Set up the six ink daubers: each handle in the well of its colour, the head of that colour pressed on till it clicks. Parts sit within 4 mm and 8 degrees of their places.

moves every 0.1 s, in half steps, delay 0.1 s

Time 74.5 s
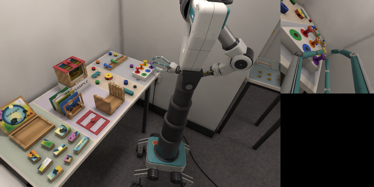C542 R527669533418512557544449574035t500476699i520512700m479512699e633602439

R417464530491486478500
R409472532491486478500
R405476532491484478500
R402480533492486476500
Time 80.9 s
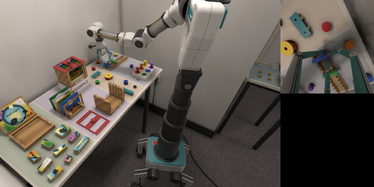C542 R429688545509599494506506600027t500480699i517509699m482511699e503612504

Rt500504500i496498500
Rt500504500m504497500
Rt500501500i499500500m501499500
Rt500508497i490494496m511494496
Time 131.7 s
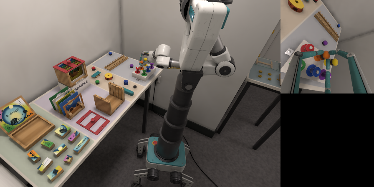C542 R505670530456564562551461577022t500479698i512504699m486512697e618619445

R501518498i463483481m529474484
R499518497m528473484
R501520498m528472484
R501522498497500496500i464484482e498502508
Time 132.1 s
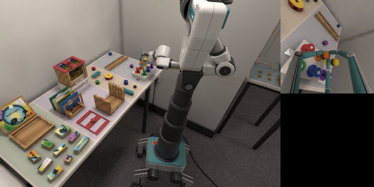C542 R505671530455564562552461576022t500480698i512505699m486512698e617619444

R501524498e500504509
R501526498e498504508
R501528498i465480481m533478484e497504505
R501526498497502496500e498504504
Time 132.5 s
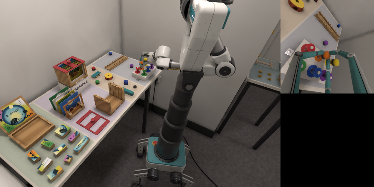C542 R505671530455564562551461577022t500482697i512507698m485513698e617619445

Re498504504
hold
hold
R502512501t500521493i468481485m527479487
R502502501t500509497i486492495m512491495
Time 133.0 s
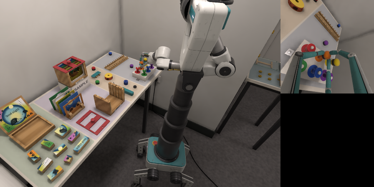C542 R505672530455564563552461576022t500483697i513508698m486514698e617620445

R502498501t500499500i500500501m500500501
R500498500i501501500m499501500
R501496498t500499500i502501500m499501500
R499492497t500498500m499501499
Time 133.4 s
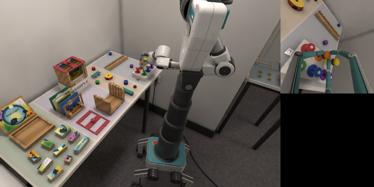C542 R505671530456565562552462576027t500481697i514509699m484516699e617620445

R496474495501498498500t500496500i504502500m497501499
R484454496504496497500t500493501i508504500m495499500
R452446498509490491500t500494502m495498501e473528544
R417454504514484485500t500497502m496498501e441552566
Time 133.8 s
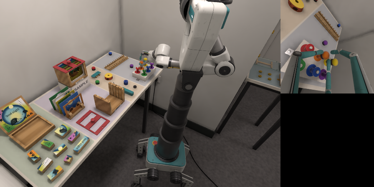C542 R504667530456565562550461577037t500475698i520512699m480516698e616621447

R385478509520480479500i502501501e411568580
R370500512520478479500m498499500e390572578
R362514510518480482500e382566568
R361520507514484487500e377558556
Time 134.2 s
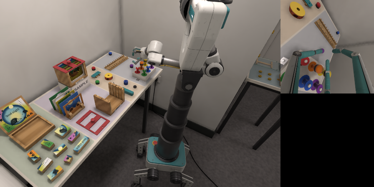C542 R487664532456563564537448577041t500473699i523514700m477514699e601632459

R361520503t500499500e374548543
R361522498501492498500
R361520496496496503500
R361520494492498507500e375524517
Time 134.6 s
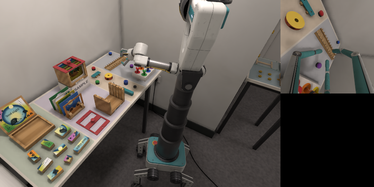C542 R464668532455562564530443577042t500472699i523514700m476514699e580639464

R361518490488500510500e375516512
R362518488487502511500e377510511
R364520489486502513500
R366524490485502512500
